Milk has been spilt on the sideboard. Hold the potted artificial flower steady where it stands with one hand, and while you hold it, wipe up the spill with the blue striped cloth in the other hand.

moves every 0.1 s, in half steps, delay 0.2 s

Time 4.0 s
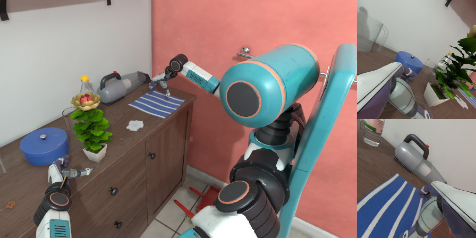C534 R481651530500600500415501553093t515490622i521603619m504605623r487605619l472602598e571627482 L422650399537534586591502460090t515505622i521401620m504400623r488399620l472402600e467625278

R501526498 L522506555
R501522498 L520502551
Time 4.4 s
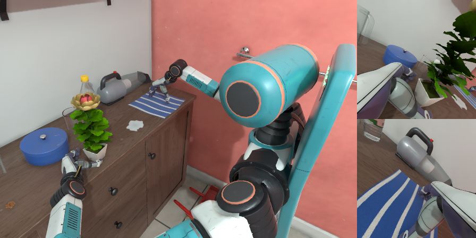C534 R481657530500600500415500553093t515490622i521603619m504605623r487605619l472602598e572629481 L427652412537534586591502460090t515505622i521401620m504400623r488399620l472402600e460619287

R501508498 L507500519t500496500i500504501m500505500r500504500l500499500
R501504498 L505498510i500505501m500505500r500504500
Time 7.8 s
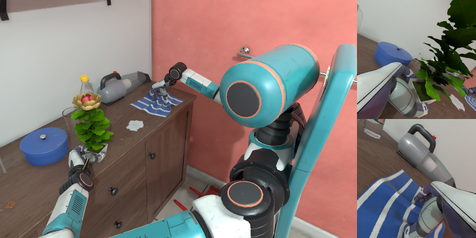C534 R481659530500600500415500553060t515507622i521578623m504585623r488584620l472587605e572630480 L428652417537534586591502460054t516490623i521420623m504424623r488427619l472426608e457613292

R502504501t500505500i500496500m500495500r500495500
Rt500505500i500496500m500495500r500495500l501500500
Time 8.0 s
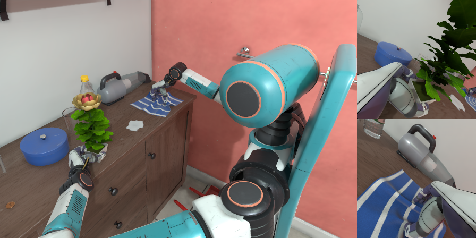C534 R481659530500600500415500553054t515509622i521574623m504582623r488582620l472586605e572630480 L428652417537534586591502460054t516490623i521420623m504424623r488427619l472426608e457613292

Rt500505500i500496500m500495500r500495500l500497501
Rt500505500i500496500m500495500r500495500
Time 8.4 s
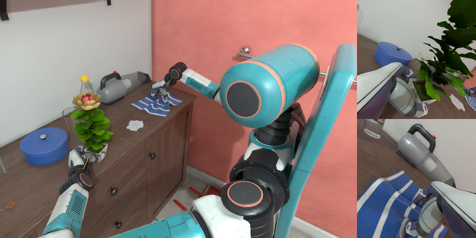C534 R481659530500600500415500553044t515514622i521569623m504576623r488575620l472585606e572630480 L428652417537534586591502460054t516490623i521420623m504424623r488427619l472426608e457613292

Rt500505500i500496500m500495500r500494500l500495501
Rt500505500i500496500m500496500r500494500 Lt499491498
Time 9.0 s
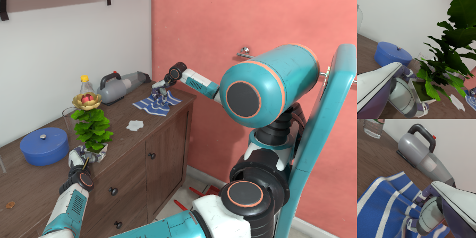C534 R481659530500600500415500553030t515520622i521562623m504568623r488564620l472579607e572630480 L428652417537534586591502460054t516490623i521419623m504424623r488427619l472426608e457613292

Rt500506500i500499500m500496500r500494500l500495501
R500502500t500506500m500496500r500494500l500495500
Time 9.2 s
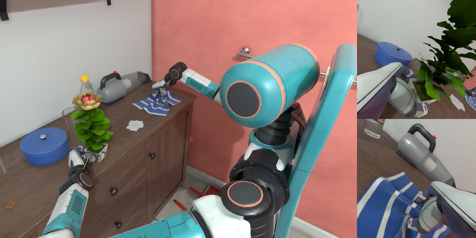C534 R481659530500600499415501553025t515523622i521559622m504566623r488561620l473575608e572630480 L428652417537534586591502460054t516490623i521419623m504424623r488427619l472426608e457613292

Rt500506500m500496500r500494500
R500504500t500506500i500497499m500496500r500494500l500497500
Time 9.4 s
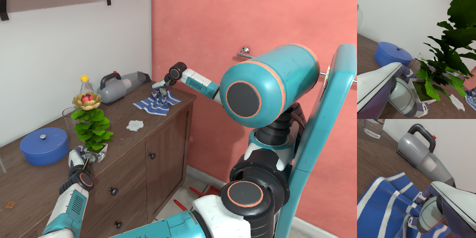C534 R481659530500600499415501553021t515525622i521559622m504563623r488557620l472573608e571630480 L428652417537534586591502460054t516490623i521419623m504424623r488427619l472426608e457613292

Rt501506500i500496499m500496500r500494500l500495500
Rt501506499m500495500r500494500l500494500
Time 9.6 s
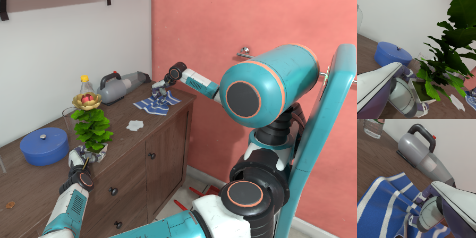C534 R481659530500600499415501553017t514528622i521558622m504561623r488553620l472570608e571630480 L428652417537534586591502460054t516490623i521419623m504424623r488427619l472426608e457613292

Rt500506500i500503501m500495500
Rt500506500i500501500m500495500l500495500
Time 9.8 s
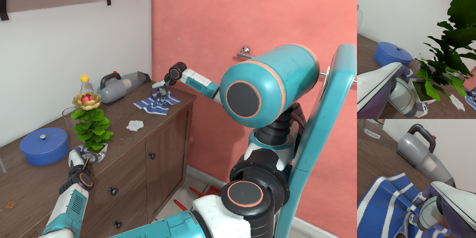C534 R481659530500600500415501553011t515532622i521555621m504558623r488549620l472567608e571630480 L428652417537534586591502460054t516490623i521419623m504424623r488427619l472426608e457613292

Rt500505500i500498499m500495500l500495500
Rt500506500i500498500m500495500
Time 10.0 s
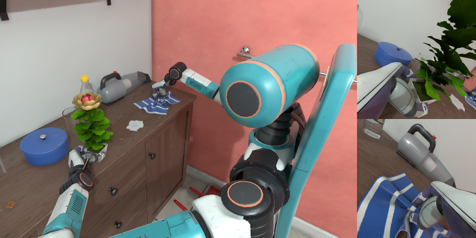C534 R480659530500600500415500553008t515534622i521557622m504556623r488547620l472564608e571630480 L428652417537534586591502460054t516490623i521419623m504424623r488427619l472426608e457613292

Rt500507500i500503501m500495500l500495500
Rt500507499m500494499l500496500
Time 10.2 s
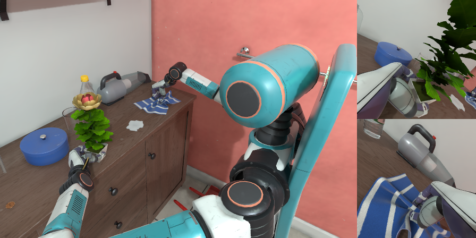C534 R480659530500600500415500553004t515536623i521555621m504553623r488547620l472561608e571630480 L428652417537534586591502460054t516490623i521419623m504424623r488427619l472426608e457613292

Rt500503499i500501500m500495499l500495499
Ri500496499l500495499
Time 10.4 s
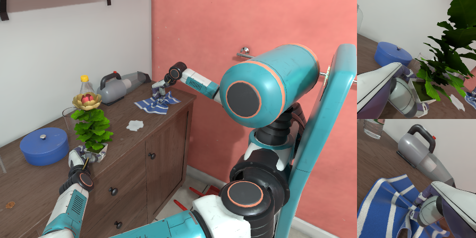C534 R480659530500600500415500553002t515538623i521559622m504552624r488547620l472558608e571630480 L428652417537534586591502460054t516490623i521419623m504424623r488427619l472426608e457613292

Ri500497499m501498499
R503504500i500501500l501500500
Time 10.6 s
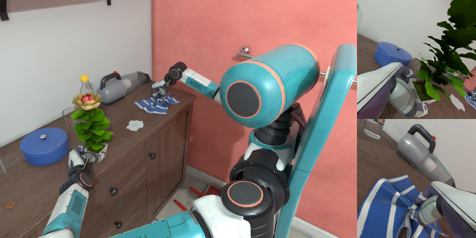C534 R480659530500600500415500553002t515537623i521558622m503551624r488547620l472555607e571630480 L428652417537534586591502460054t516490623i521419623m504424623r488427619l472426608e457613292

Ri500501500
Ri500503501m500498499
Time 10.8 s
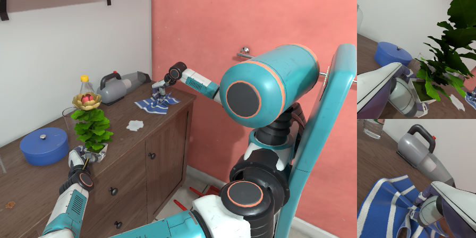C534 R480659530500600500415500553002t515537623i521557621m504551624r488547620l472554607e571630480 L428652417537534586591502460054t516490623i521419623m504424623r488427619l472426608e457613292

hold
R501506498
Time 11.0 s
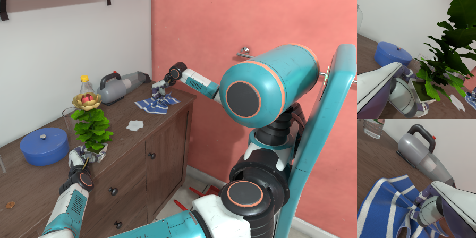C534 R481659530500600500415500553003t515537623i521558622m504551624r488547620l473555607e572630480 L428652417537534586591502460054t516490623i521419623m504424623r488427619l472426608e457613292

Ri500498499
Ri500496499
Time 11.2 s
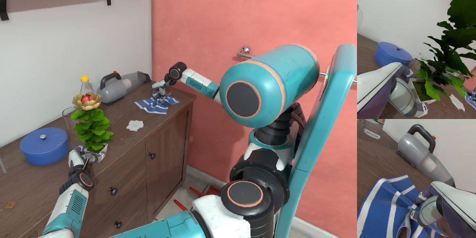C534 R480659530500600500415500553003t515537623i521560622m504551624r488547620l473555607e572630480 L428652417537534586591502460054t516490623i521419623m504424623r488427619l472426608e457613292

Ri500499500l500504501
R503506500500500500500i500502500
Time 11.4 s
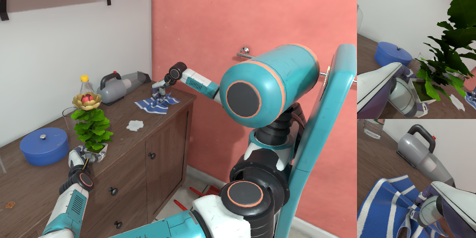C534 R480659530500600500415500553002t515537623i521558622m504551624r488547620l473555607e572630480 L428652417537534586591502460054t516490623i521419623m504424623r488427619l472426608e457613292

Ri500501500
Ri500498499
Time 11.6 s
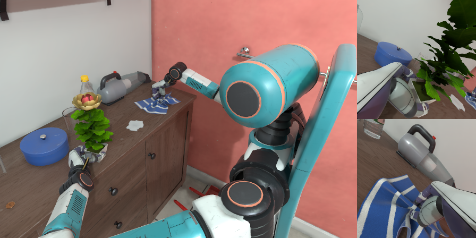C534 R481659530500600500415500553003t515538623i521559622m504551624r488547620l473558608e572630480 L428652417537534586591502460054t516490623i521419623m504424623r488427619l472426608e457613292

hold
R501506493i500502500
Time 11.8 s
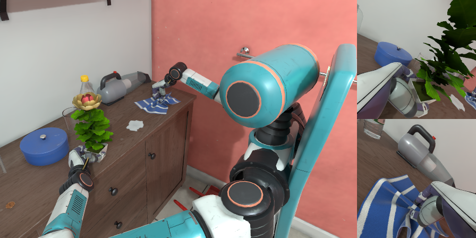C534 R481659530500600500415500553002t515538623i521558622m504551624r488547620l473559608e572630480 L428652417537534586591502460054t516490623i521419623m504424623r488427619l472426608e457613292

R499506483i500503501
R497506463i500503501
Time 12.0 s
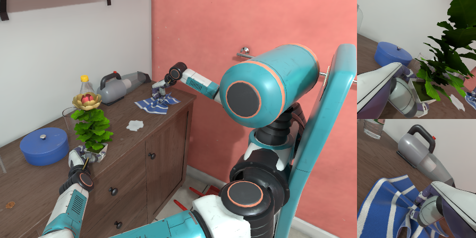C534 R481659529500600500415500553002t515538623i521558621m504551624r488547620l473559608e572630480 L428652417537534586591502460054t516490623i521419623m504424623r488427619l472426608e457613292

R495504441
R494504421i500499500
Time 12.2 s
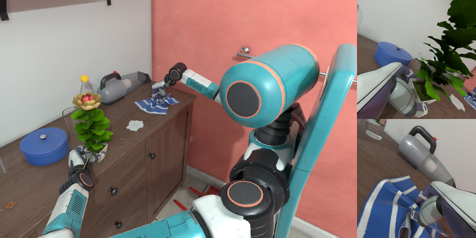C534 R480659526500600500415500553003t514538622i521560622m504551623r488547620l473559608e573632480 L428652417537534586591502460054t516490623i521419623m504424623r488427619l472426608e457613292

R488506409
R483506402
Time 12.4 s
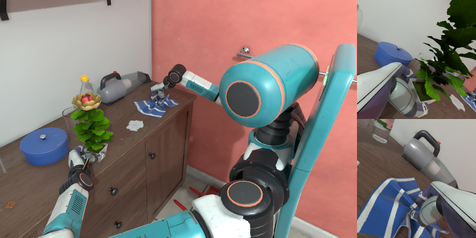C534 R479659517500600500415500553003t514538622i521561622m504551623r488547620l473559608e575634480 L428652416537534586592502460054t516490623i521419623m504424623r488427619l472426608e457613292

R482506401i500497499
R478506402i500495499
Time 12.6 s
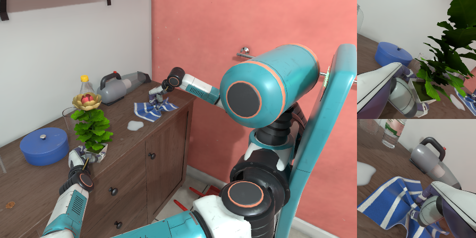C534 R477659507500600500415499553002t514538622i521560622m504551623r488547620l473559608e575636479 L428652417537534586592502460054t516490623i521419623m504424623r488427619l472426608e457614292

R474506404i500497499
R468506405i500502500
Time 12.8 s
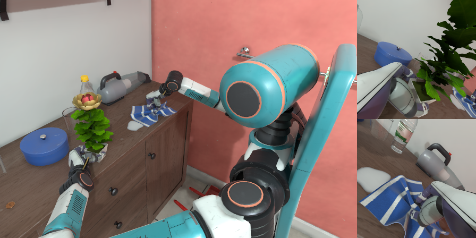C534 R475659497500600500415499553001t514538622i521557622m504551623r488547620l473559608e574638477 L428652417537534586591502460054t516490623i521419623m504424623r488427619l472426608e457614292

R465504405i500499500
R460504408i500496499 L500500497
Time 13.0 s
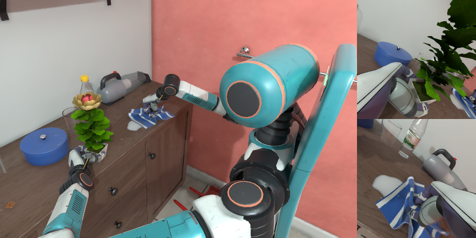C534 R471659487500600500415500553001t514538622i521557622m504551623r488547620l473559608e570640475 L428652417537534586591502460054t516490623i521419623m504424623r488427619l472426608e457613292

R455504417
R452504430i500495499
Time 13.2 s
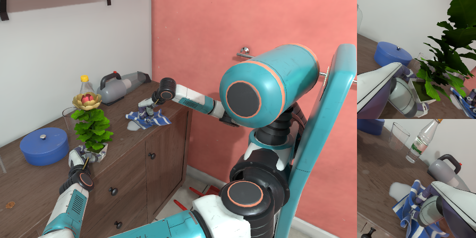C534 R467659477500600500415500553000t514538622i521556621m504551623r488547620l473559608e565642472 L428652417537534586591502460054t516490623i521419623m504424623r488427619l472426608e457614292

R450504444i500495498
R445504463
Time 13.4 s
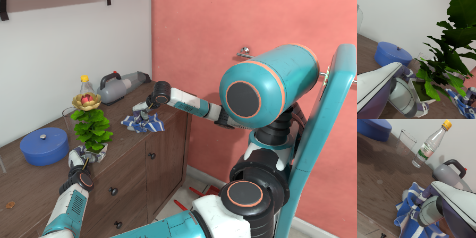C534 R462659469500600500415500553000t514538623i521554621m504550623r488547620l473559608e558643469 L428652417537534586591502460054t516490623i521419623m504424623r488427619l472426608e457614292

R438504484i500496499
R446504512i499500500
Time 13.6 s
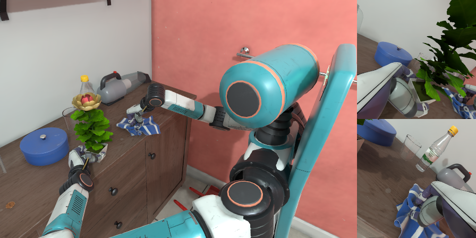C534 R456659465500600500415500553000t514537623i521552620m504550623r488547620l473559608e552643466 L428652417537534586592502460054t516490623i521419623m504424623r488427619l472426608e457614292

R462504541i500507502
R487504562i500504501 L502498501
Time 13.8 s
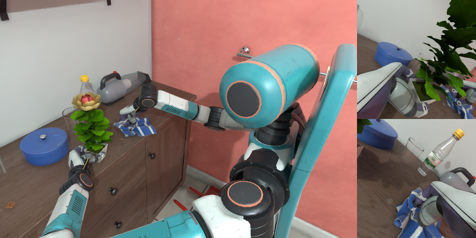C534 R449659466500600500415501553000t514536623i521551620m504550623r488547620l473559608e547641464 L428652416537534586592502460054t516490623i521419623m504424623r488427619l472426608e457613292

R507504569i500499500 Lt498491498i499509500m501504500r500501500
R524504568
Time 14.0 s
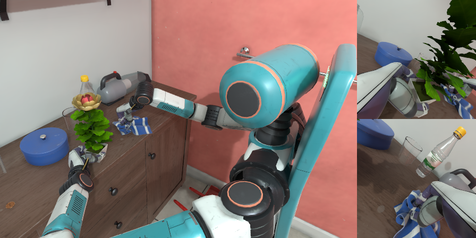C534 R447659472500600499415501553000t515537623i521556621m504549623r488547620l473559608e546639465 L428652416537534586592502460054t516490623i521419623m504424623r488427619l472426608e457613292

R536502562
R546504554i500496499 L500500500
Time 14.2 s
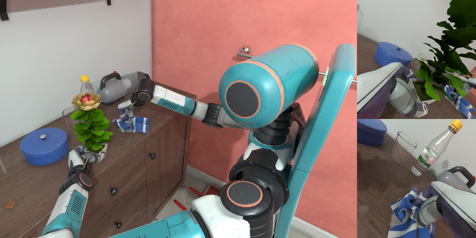C534 R450659479500600499415500553000t516538623i521554621m504549623r488547620l473559608e549638467 L428652417537534586591502460054t515490623i521419623m505423623r488427620l472426608e457613292

R553504545i500496499
R560504525i500496499
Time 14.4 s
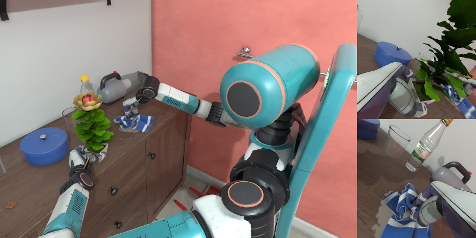C534 R454659485500600500415500553000t516538623i521553621m504550623r488547620l473559608e553638469 L429652417537534586591502460054t515490623i521419623m505423624r488427620l472426608e457613292

R561504499t500511496i499496499m500497499l500499500
R549504470t502525488i499488495m501492496l500498500
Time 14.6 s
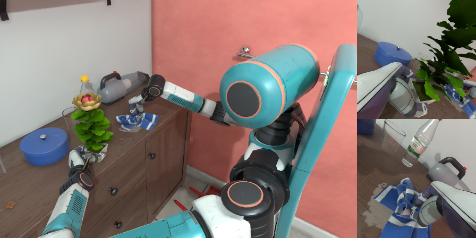C534 R461659488500600500415500553000t516538623i521552620m504550623r488547620l473559608e559639472 L428652417537534586591502460054t515490623i521419623m505423624r488427620l472426608e457613292

R528506448t505537478i498481491m501488494l500497500
R505504436t505539476i498479490m501487493
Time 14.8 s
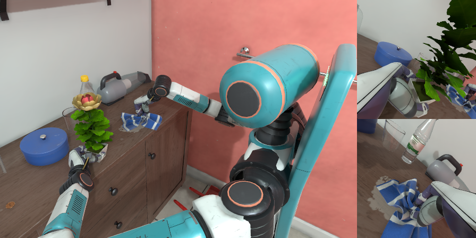C534 R466659486499600500415499553000t516539622i522553620m504550623r488547620l473558608e564641473 L428652417537534586592502460054t515490623i521419623m505423624r488427620l472426608e457613292

R487504432m501486493l500498500
R472506434l500498500
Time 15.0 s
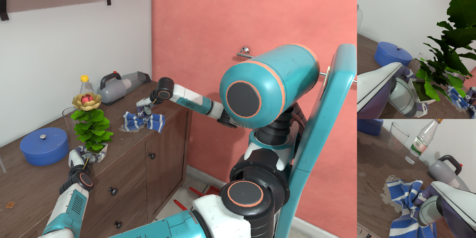C534 R467659479499600500415499553000t516540622i522552620m505550623r488547620l473556607e564643472 L428652417537534586592502460054t515490623i521419623m505423624r488427620l472426608e457613292

R461504441t506538475i498478489
R451504450t506538475l500498500
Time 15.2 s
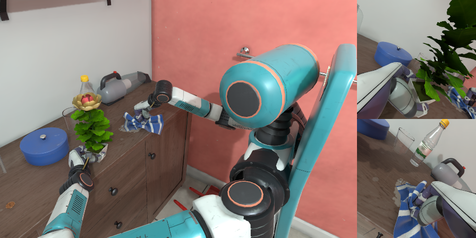C534 R464659472500600500415500553000t516540622i521553620m503549623r488547620l472555607e560644470 L428652417537534586592502460054t515490623i521419623m505423624r488427620l472426608e457613292

R441504461
R441504486l500498500 Lt500491498i500509499m500505499
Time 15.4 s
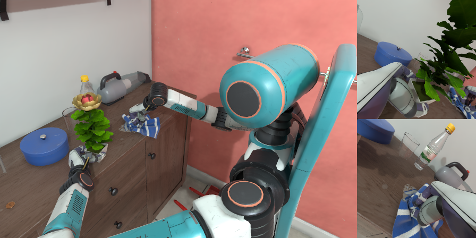C534 R459659467500600500415500553000t516541622i521553620m503549623r488547620l472554607e555644467 L428652417537534586592502460054t515490623i521419623m505423624r488427620l472426608e457613292

R446504517
R465504544l501498500
